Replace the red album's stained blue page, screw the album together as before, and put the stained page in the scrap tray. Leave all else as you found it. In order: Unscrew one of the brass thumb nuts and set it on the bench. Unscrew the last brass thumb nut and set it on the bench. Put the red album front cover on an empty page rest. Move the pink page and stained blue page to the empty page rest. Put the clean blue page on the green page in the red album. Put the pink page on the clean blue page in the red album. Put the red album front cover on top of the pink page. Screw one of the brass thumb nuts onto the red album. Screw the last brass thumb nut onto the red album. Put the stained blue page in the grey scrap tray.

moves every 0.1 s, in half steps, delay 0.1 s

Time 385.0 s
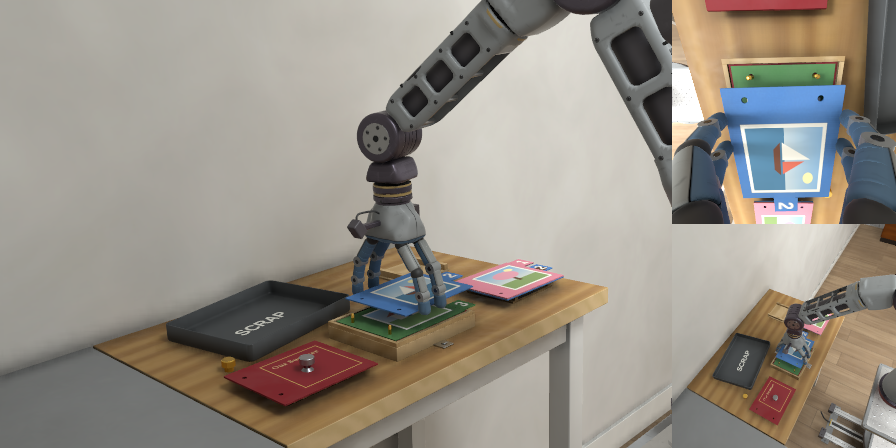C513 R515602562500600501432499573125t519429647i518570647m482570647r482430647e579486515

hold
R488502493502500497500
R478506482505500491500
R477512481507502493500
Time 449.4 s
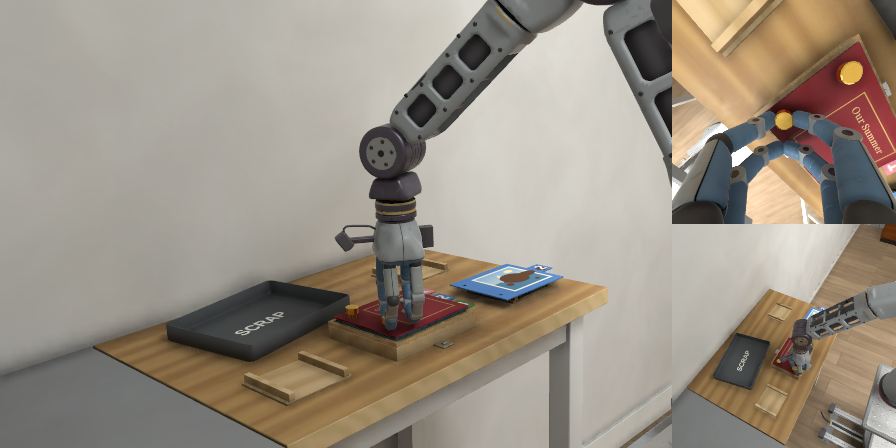C513 R515605544500600500499500600015t518485646i518516646m482505643r482493643e580484508

R492502483502626501500
R488502485503626499500
R484502488501628498500
R482502491500628500500
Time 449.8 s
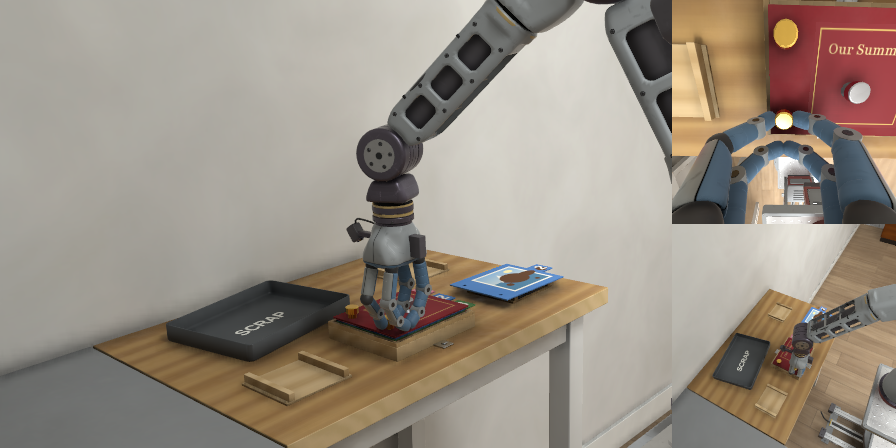C513 R513605540500600501578499563015t519485646i518516646m482505643r482493643e580484506

R480502497500628500500
R481502500500618500500t500511495i500485494m500492496r500508496
R488502500500576500500t500504499i500495499m500497499r500503499
R496502500500532500500t500499500i500499500m500501500r500499500
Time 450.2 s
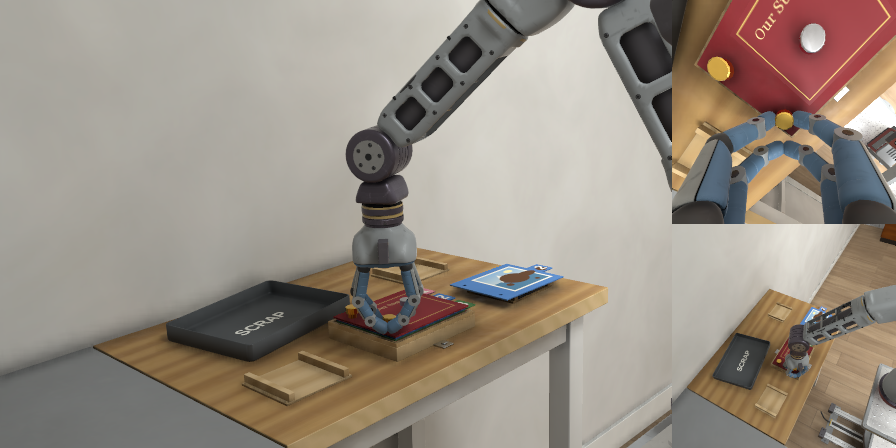C513 R510605540500600501599500484016t518485646i518516646m482505643r482493643e578485506

Ri500501500
R500502500t500499500m500501500
Ri500501500r500499500
Rt500497500i500502500m500503500r500497500
Rt500494500i500506500m500509501r500491501
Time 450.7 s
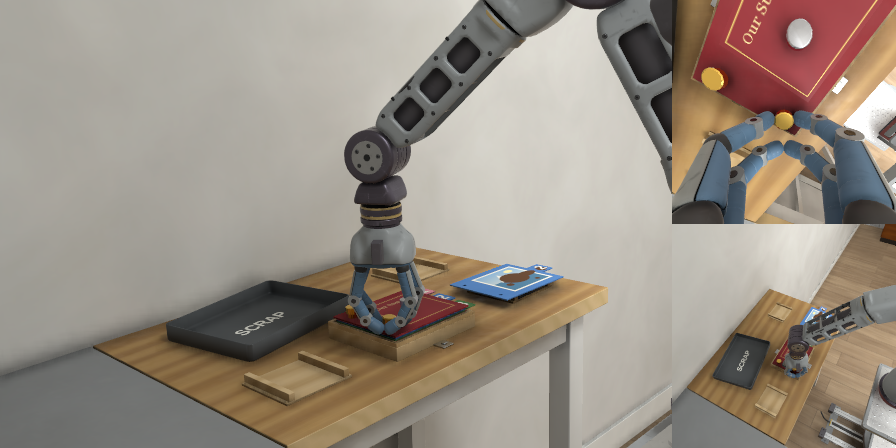C513 R510605540500600500597500477020t518482647i518518646m482507643r482491643e577485506

Rm500512502r500490502
Rt500498500i500503500m500511503r500491503
R500498500500492500500m500508502r500494502
R507498500500450500500i500499500r500496501
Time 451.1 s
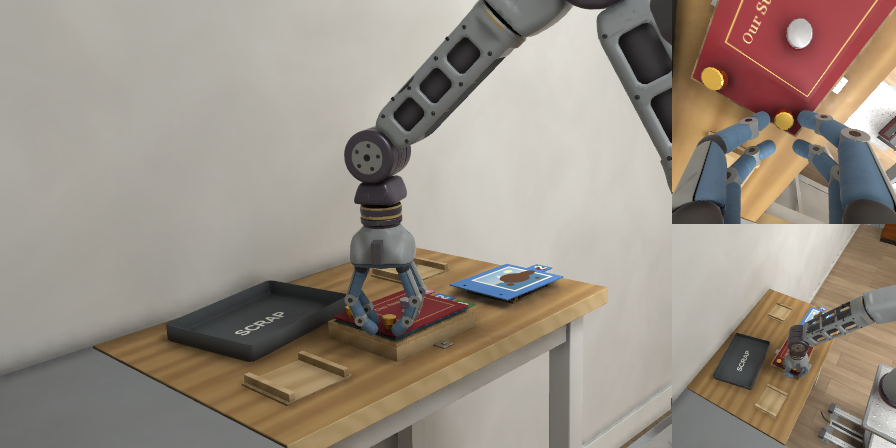C513 R510605540500600500598500478030t518477647i518523646m482519646r482481646e577485506

R514498499500404500500
R520500503500378500500
R519500507500374500500
R516500512500374500500
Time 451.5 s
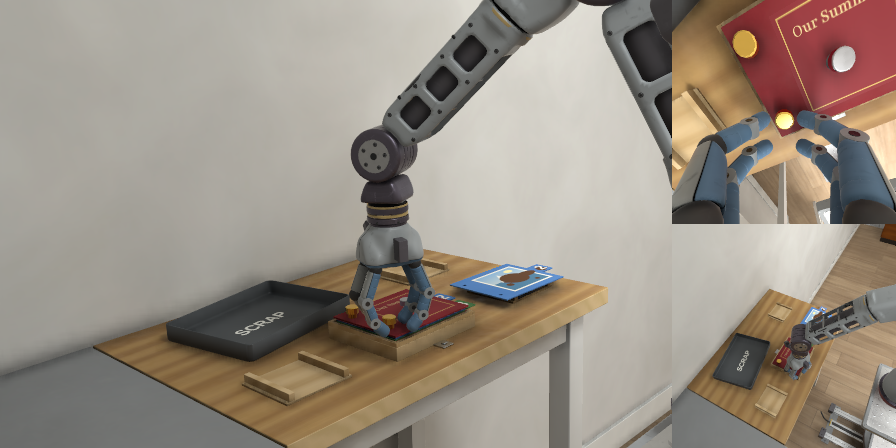C513 R512605540500600501590500543029t518478647i518523646m482522646r482478646e579484506

R512500515500374500500m500501500
R508500517498372499500
R506500518498372499500
R500500519500372500500
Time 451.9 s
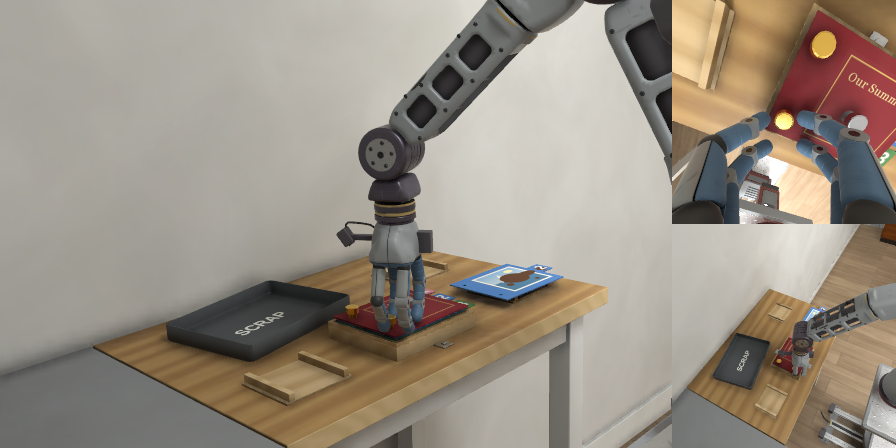C513 R515605543500600501523499597029t518478647i518522646m482522646r482478646e580484507

R497500520499372502500
R491500518500372500500
R489500514498374499500
R485500512500374500500
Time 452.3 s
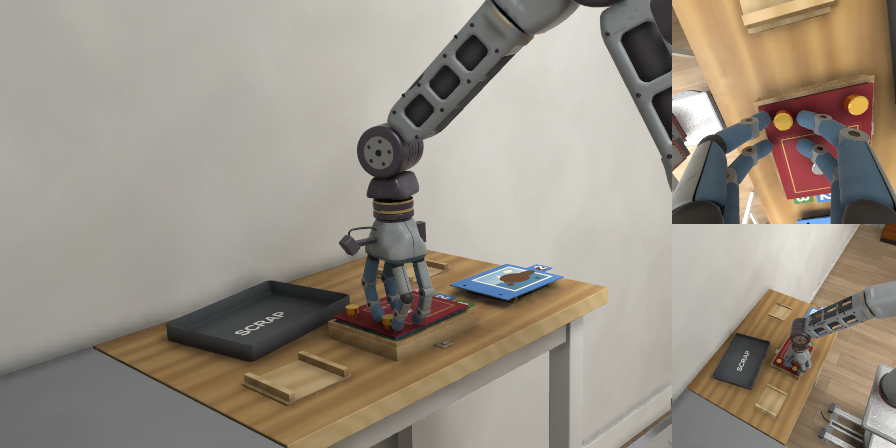C513 R514605547500600501438499579029t518478647i518522646m482523646r482478646e580484508

R484500511500374500500
R482500506500372500500
R481500500498372499500
R482500496500372500500
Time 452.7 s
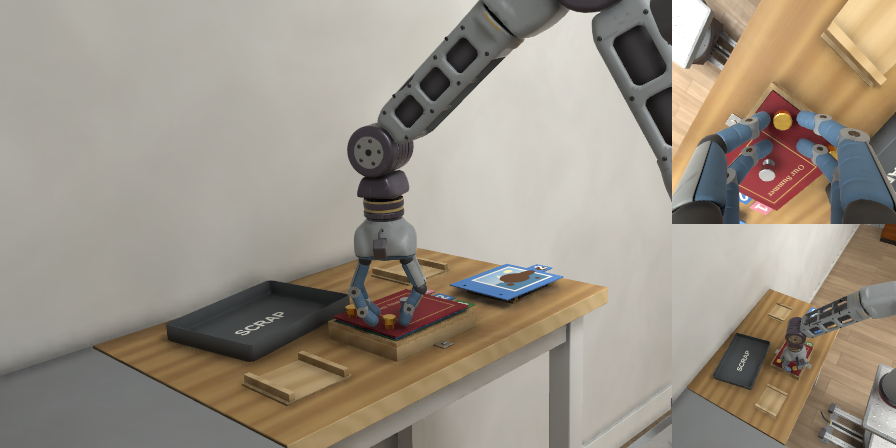C513 R511605548500600501400500501029t518478647i518522646m482523646r482478646e577486510

R481500493500372500500
R485500491500374500500
R487500487498374499500
R492500483498372499500
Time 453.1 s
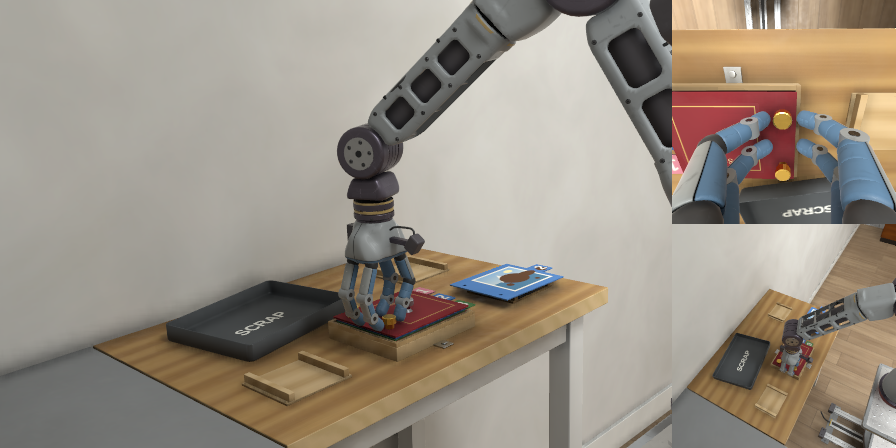C513 R507605547500600501436501423029t518478647i518522646m482523646r482478646e575487510

R495500481500372500500
R500500481499374502500
R503500480499374502500t500502500i500499500m500499500r500501500
R506500483500372500500t500505500i500495500m500495500r500504500
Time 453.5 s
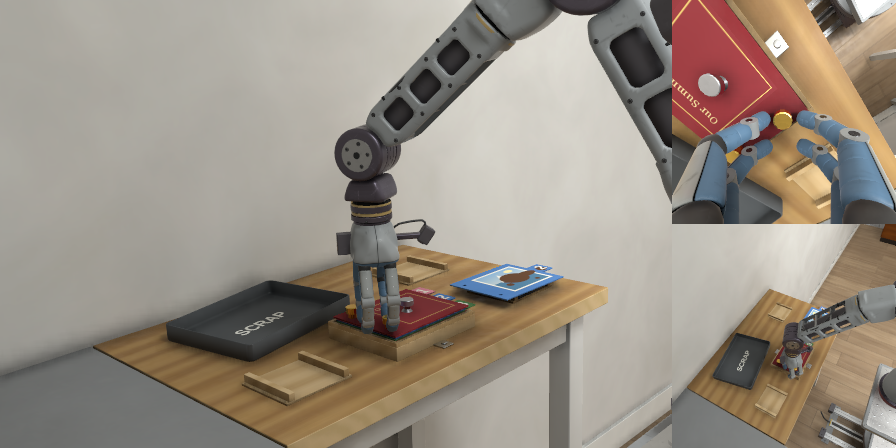C513 R506605543500600501521501402029t518478647i518522646m482523646r482478646e575486508

R509500485500380500500t500505500i500496500m500492500
R508500491500422500500t500505500i500496500m500496500r500504500
Rt500505500i500496500m500495500r500504500
Rt500501500i500496500m500496500r500504500
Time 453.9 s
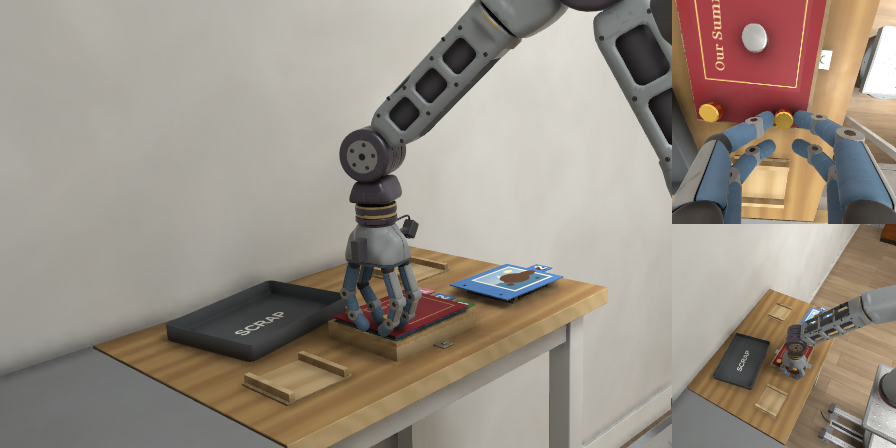C513 R508605540500600501578501437020t519483647i518518646m482517646r482482646e576485507

Rt500502499i500499500m500499500r500501500
R499500502498508499500t500512495i500485494m500487494r500513494
R494500506500550500500t500521490i500473487m500475487r500525487
R491500511500596500500t500524488i500469483m500473485r500527485
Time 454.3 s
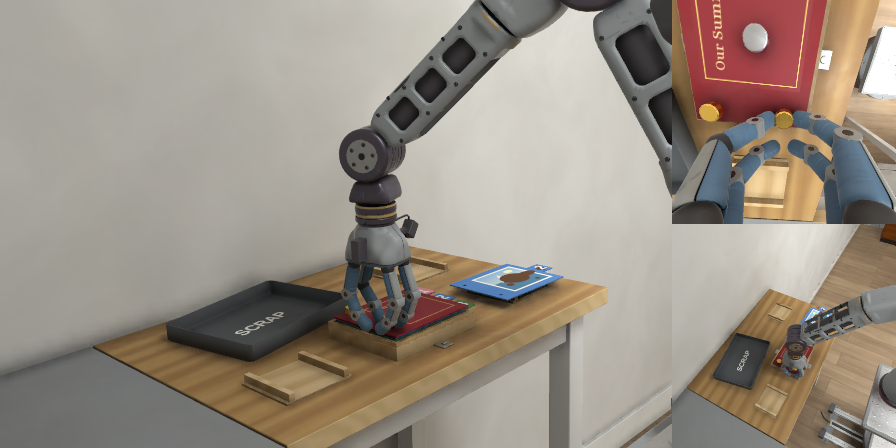C513 R508605541500600500575500433016t519485647i518517646m482507643r482491643e576485507

R492500516500622500500t500521490i500471485m500482490r500518491
R495500520500626500500m500483491
R500498519501626498500t500520491i500473487m500484492r500516492
R503500518501628498500t500519491m500485492r500515492
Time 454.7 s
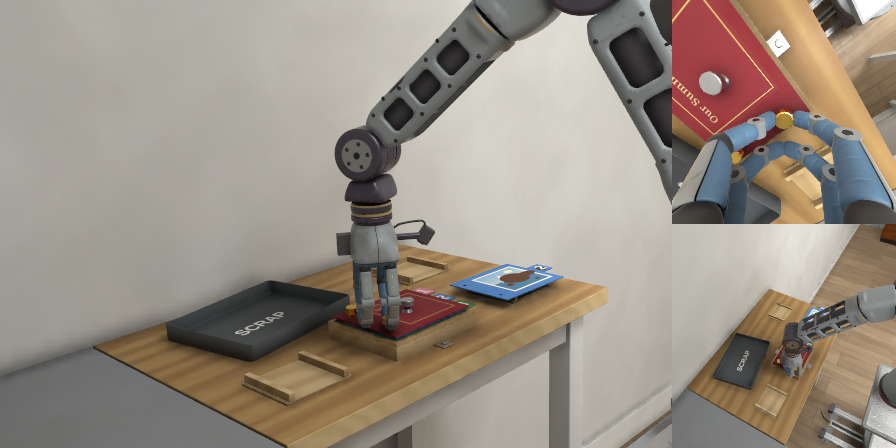C513 R506605544500600500501500400015t518485646i518516646m482505642r482494642e575486508

R507500516500628500500t500519492i500475488m500486493r500514493
R509500515502628501500t500518492i500475489m500487493r500513494
R513498513502628501500i500476489
R515500509500628500500t500517493i500477490m500488494r500512494
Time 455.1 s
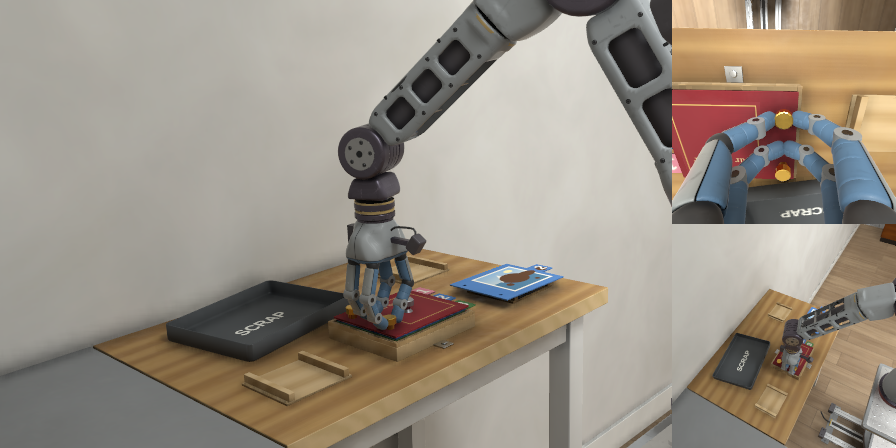C513 R508605547500600501422501437015t518485646i518516646m482505642r482494642e575487510

R518500504500626500500i500478490
R519500500500626500500m500489495r500511495
R517500496500628500500t500517493i500479491
R516500493500628500500t500516493i500480491m500490495r500510495
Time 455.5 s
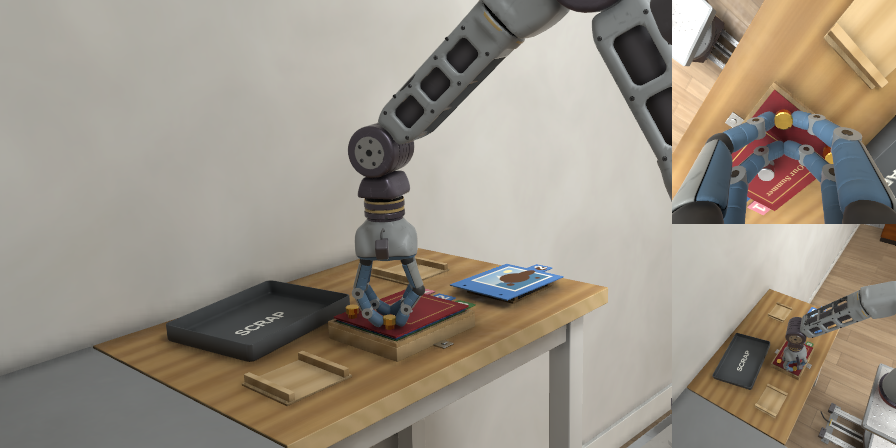C513 R512605548500600501402500521015t518485647i518516646m482505643r482494643e577486510

R515500488500628500500
R511500486502628501500i500481492r500509496
R508500484501628498500m500491496
R504500482500628500500t501515494
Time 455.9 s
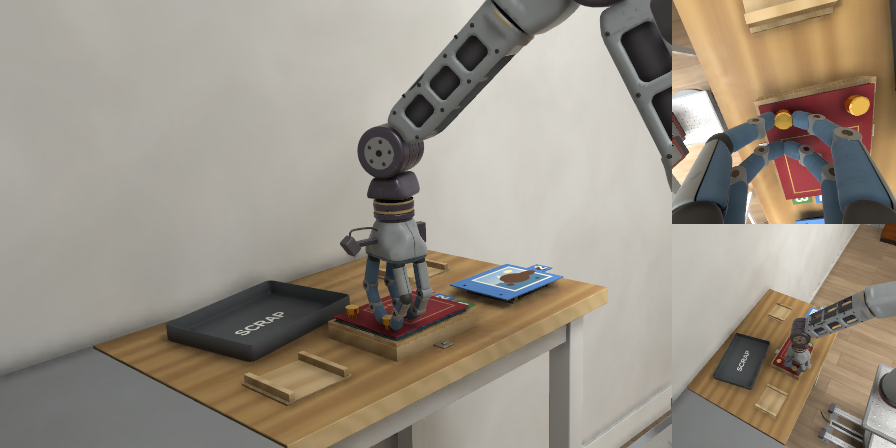C513 R515605546500600501456499590015t518485647i518516646m482505643r482494643e579484509

R500500481500628500500
R495500481502626501500
R492500483501626498500
R489500484500628500500
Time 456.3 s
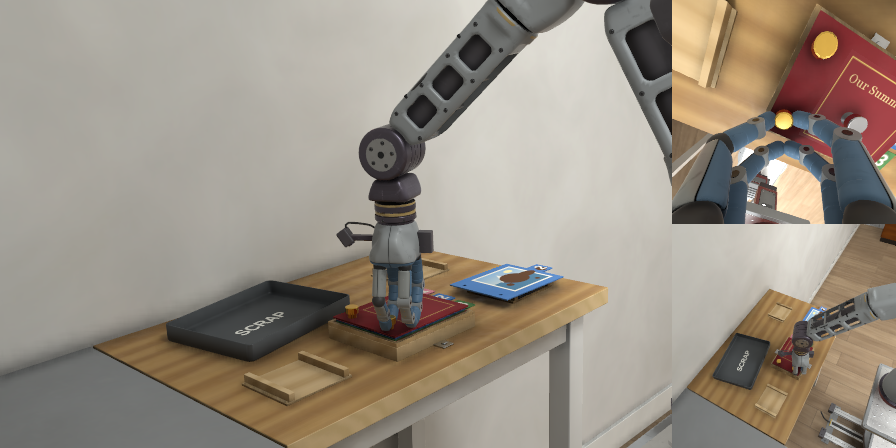C513 R515605542500600501542499591015t518485647i518516646m482505643r482494643e580484507

R484500488500628500500i499482492m500492496r500508496
R483500490502628501500t500514494i499482492
R482500496501628498500i499482492
R482500498500620500500t500510496i499486494m500494497r500506497
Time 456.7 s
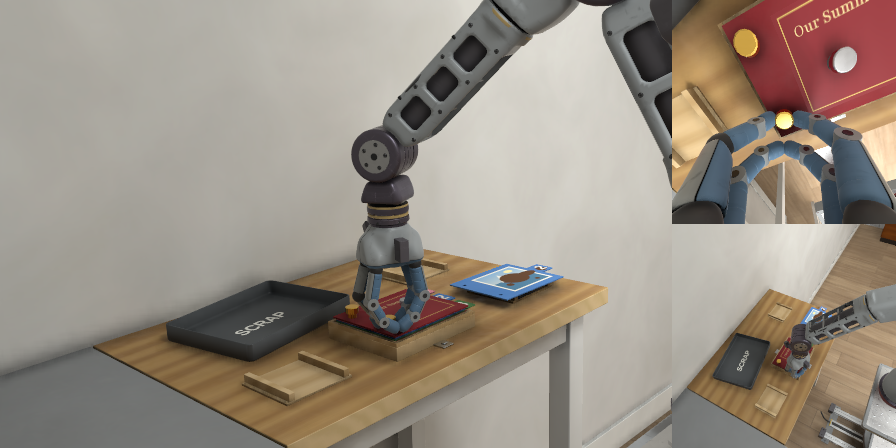C513 R512605539500600501597500523016t518485647i518516646m482505643r482494643e579484506

R488500500500578500500t500504499i500495499m500498499r500502499
R496500500t500499500i500499500m500501500r500499500
Ri500501500
Rt500499500m500501500
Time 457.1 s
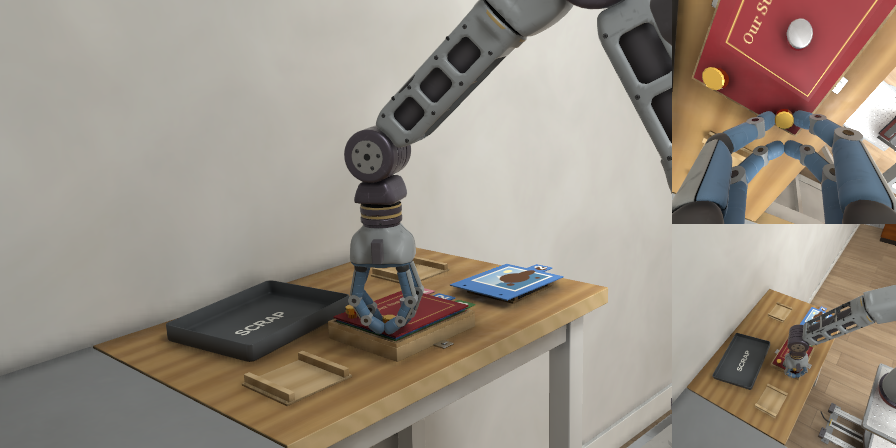C513 R509605540500600500597500478019t518483647i518518647m482507643r482492643e577485506

R500500500500500500500i500501500r500499500
Rt500497500i500502500m500503500r500497500
Rt500493499i500506499m500510501r500491501
Rt500495500i500505500m500512503r500489503
Ri500503500m500510503r500490503
R503500499500492500500i500500501m500506502
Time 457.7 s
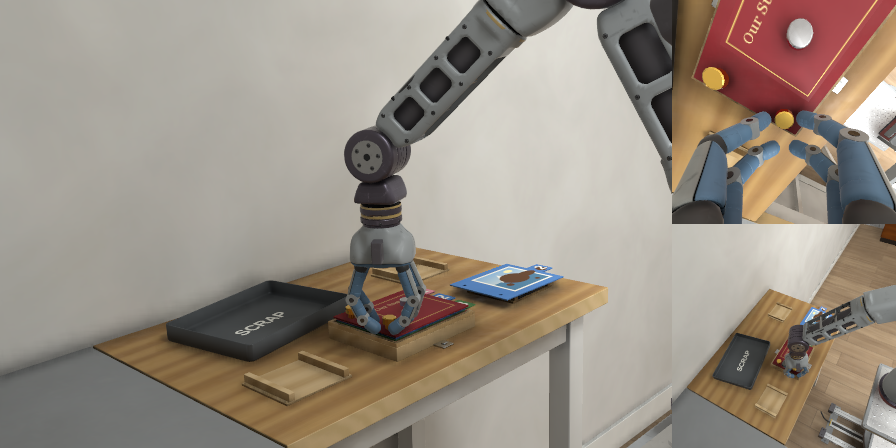C513 R509605539500600500597500478030t518478646i518523646m482515645r482485644e577485506

R507500500500450500500i500499500m500504501r500496501
R514500499500404500500
R517500503500378500500
R519498507500374500500
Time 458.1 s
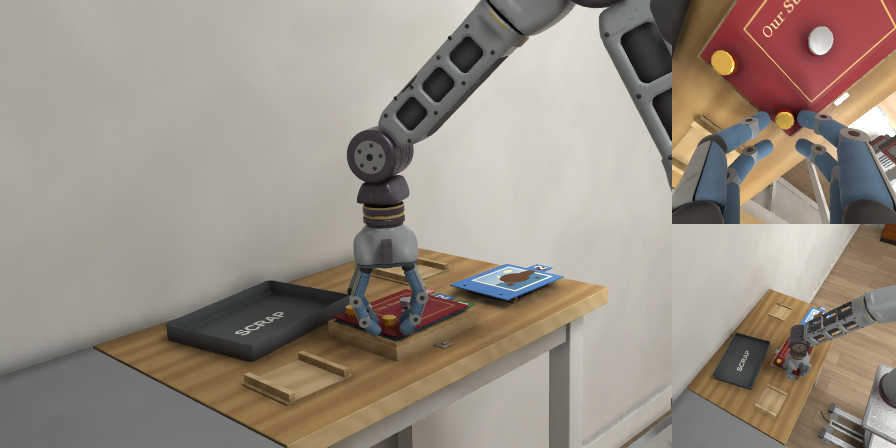C513 R511605539500600501599500511030t518477647i518523647m482522647r482478646e578484506

R516500512500374500500
R512500515500374500500
R508500517498372499500
R506500518498372499500
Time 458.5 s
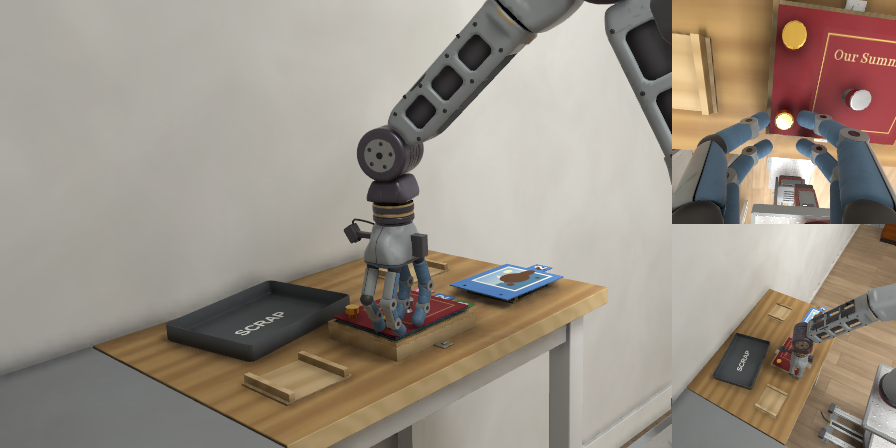C513 R514605542500600501554499584030t518477647i518523646m482522647r482478646e580484506

R500500519500372500500
R497500520500374500500
R494500517500374500500
R491500515498372499500
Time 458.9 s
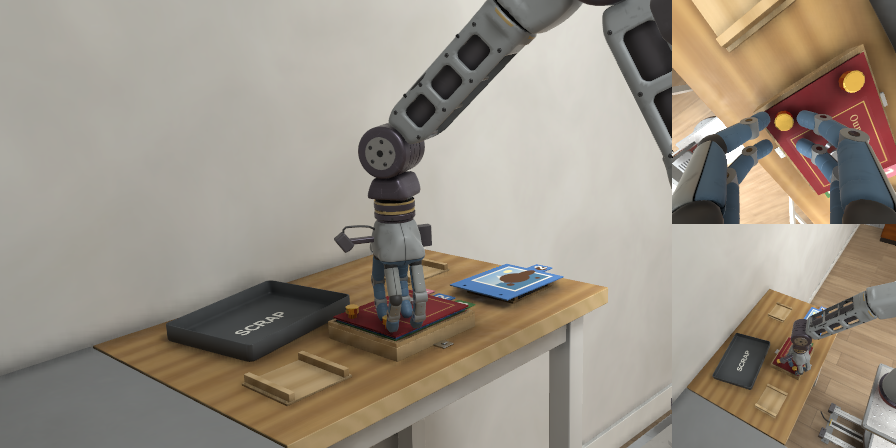C513 R515605545500600501468499595030t518477647i518523646m482522647r482478646e580484508

R485500512498372499500
R482500510500372500500
R481500505499372502500
R480500502499372502500
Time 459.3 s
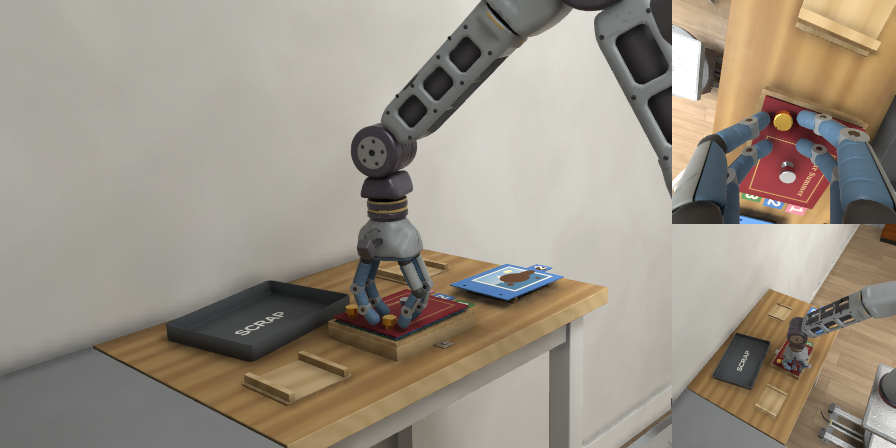C513 R512605548500600501406500534030t518477647i518523646m482522647r482478647e578485510

R480502497500374500500
R484500492500374500500
R484498488500374500500
R488500485500372500500
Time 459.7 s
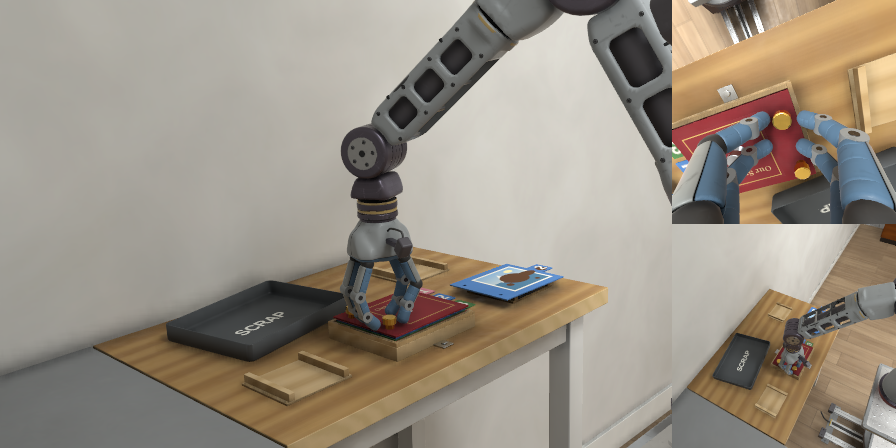C513 R508605548500600501415500448030t518477647i518523646m482522647r482478647e575486510

R492500483500372500500
R494500482498372499500
R500500481500374500500
R503502480500374500500t500503500i500499500m500498500r500502500
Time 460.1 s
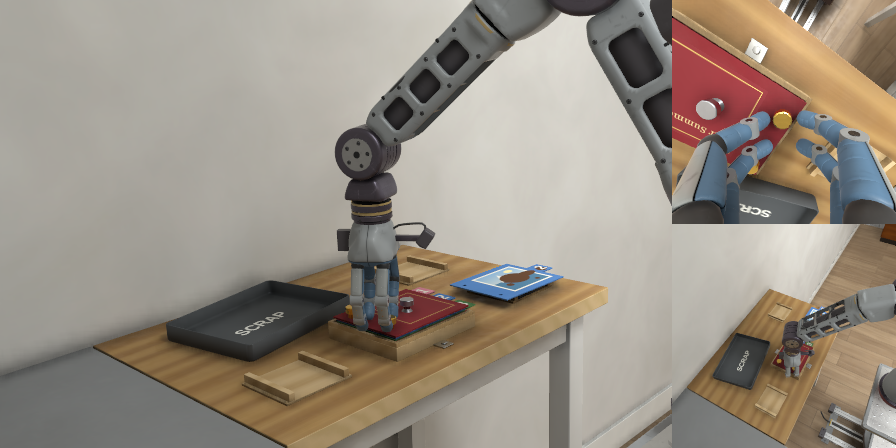C513 R506605544500600500499500400030t518477647i518523646m482522647r482478647e574486508

R509500482500374500500t500506500i500495500m500495500r500505500
R508500486500380500500t500506500m500495500
R508498491500422500500t500506500i500495500m500495500r500505500
R502500497498468499500t500501500i500495500m500495500r500505500
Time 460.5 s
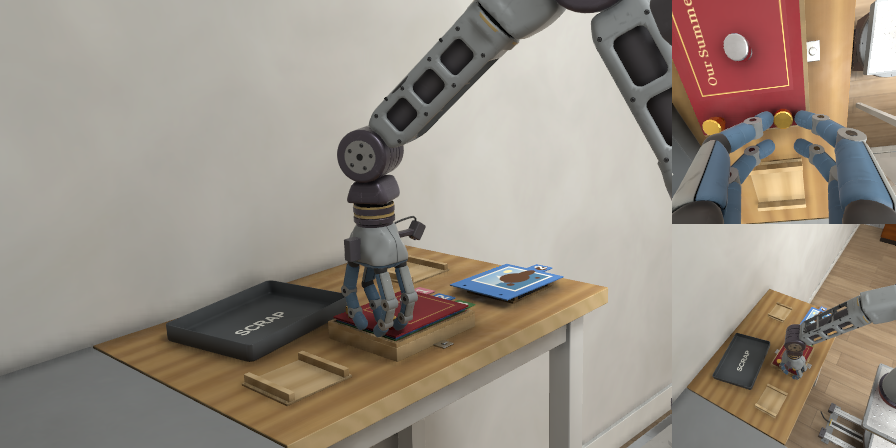C513 R507605541500600501568501427021t518482647i518519646m482518647r482482647e576486507

Ri500495500
Rt500508497i500493497m500493497r500507497
R499500502502510501500t500517493i500481491m500482491r500517491
R496500507502550501500t500522490i500473486m500475487r500524487
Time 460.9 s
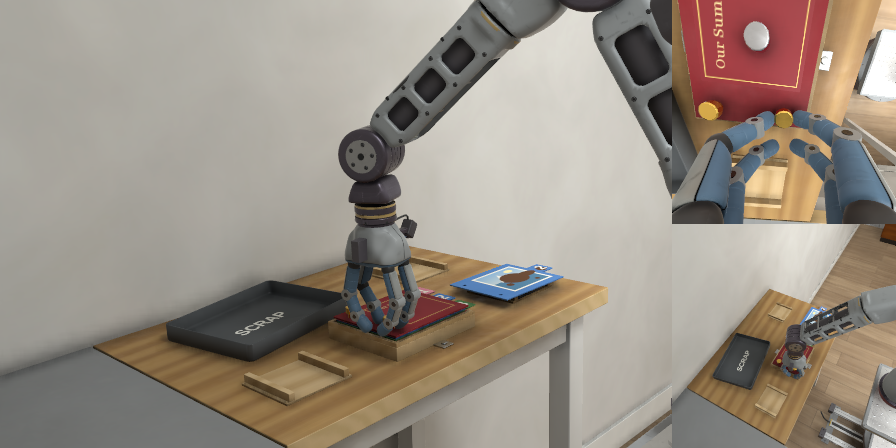C513 R508605540500600500578500437018t518483647i518517647m482513646r482487646e576486507

R493500512500596500500t500519492i500474488m500483492r500516492
R492500516500622500500t500518492i500475489m500486493r500513494
R494500517500626500500t500517493i500477490m500488494r500512495
R498500518500626500500t500516493i500479491m500490495r500511495
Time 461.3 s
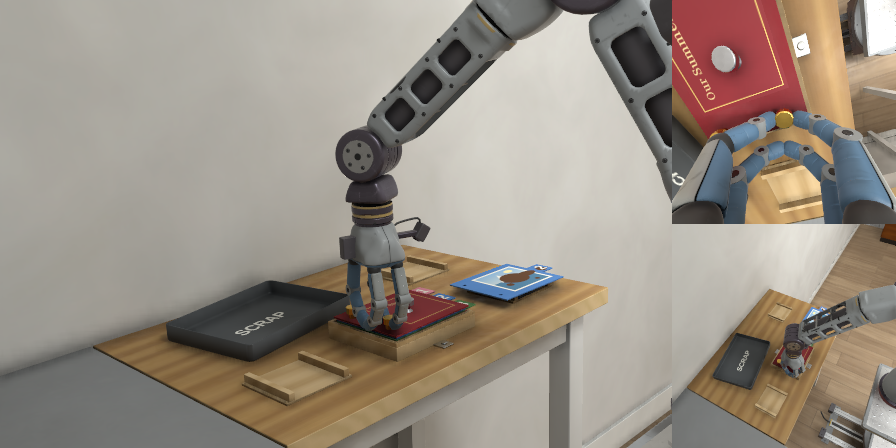C513 R506605542500600501533501406015t518485647i518516646m482505643r482494642e575486508

R503500518500628500500t500515494i500480492m500491496r500510496
R508500517500628500500t500514494i500482492m500492496r500508496
R511500513500628500500i500482493m500493497r500508497
R514500511500628500500t501513495i500483493r500507497
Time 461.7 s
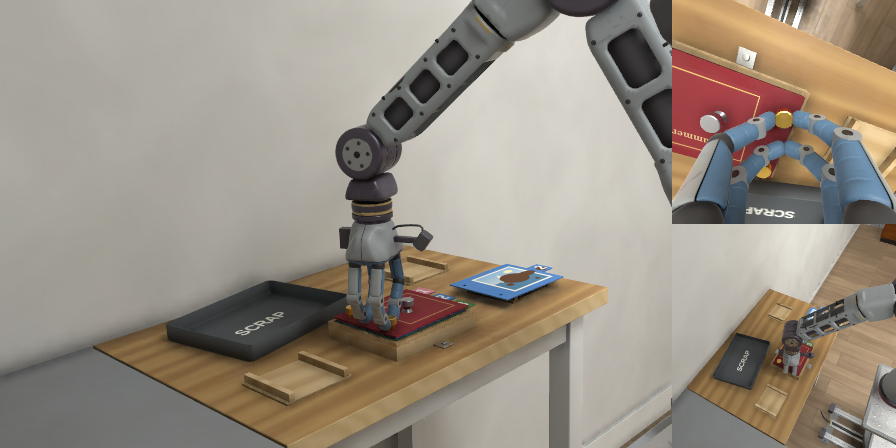C513 R507605547500600500438500421016t518485647i518516646m482505643r482494643e575487510

R516500508500628500500i500484494m500494497
R518500504500628500500r500506497
R517500499500628500500t500513495i500485494
R518500494501628498500m500495497r500505498
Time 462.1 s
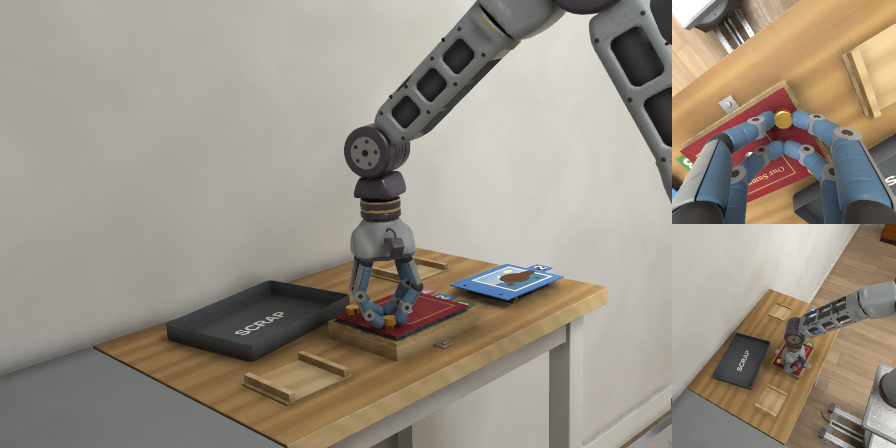C513 R510605548500600500401500488016t518484647i518516646m482506643r482494643e576486510

R517500492501626498500t500512495i500486494
R513500487502626501500
R509500485502628501500
R506500483502628501500t501513495i500485494m500493497r500506497
